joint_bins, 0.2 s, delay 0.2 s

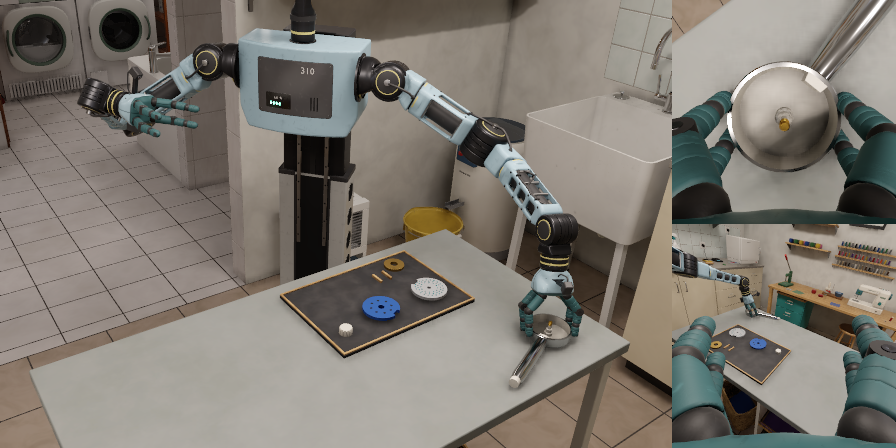R joints 11 52 6 116 130 -66 26, 435 -171 401, 20 98 -7, 97 -18 18, 112, tips 19 -66 131, 19 66 131, -19 66 131, -19 -66 131. L joints 12 65 -11 49 76 -58 72, 419 685 23, 30 9 -95, 30 -95 0, 84, tips 19 50 132, 19 -50 132, -19 -49 132, -19 50 132. Torso joints 761. Base. Camera 1720 515 932, -85 -21 -48, -26 97 3

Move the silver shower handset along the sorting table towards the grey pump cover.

128 128 128 128 128 128 128 255 128 128 128 128 128 128 128 128 128 128 128 128 119 136 133 140 133 125 135 155 128 128 128 128 128 128 128 128 128 128 128 128 128 128 128 128
